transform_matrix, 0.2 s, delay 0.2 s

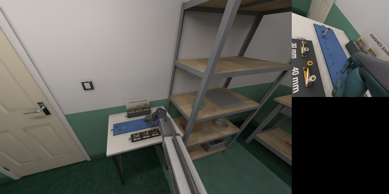R 683 215 63, 0 0 -100, 52 85 0, 4, tips 18 32 104, 18 64 104, 6 36 87, -9 31 78, -18 31 69. Base. Camera 43 180 783, 84 8 -53, 9 -100 0
matrix: -0.855 0.519 -0.002 0.683 0.519 0.855 -0.004 0.215 0.000 -0.005 -1.000 0.063; gripper: 0.004; thumb: 0.018 0.032 0.104; index: 0.018 0.064 0.104; middle: 0.006 0.036 0.087; ring: -0.009 0.031 0.078; little: -0.018 0.031 0.069
base: 0.000 0.000 0.000

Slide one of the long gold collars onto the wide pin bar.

matrix: -0.735 0.678 0.009 0.753 0.678 0.735 -0.007 0.185 -0.012 0.001 -1.000 0.043; gripper: 0.003; ring: -0.009 0.031 0.077; little: -0.018 0.033 0.071
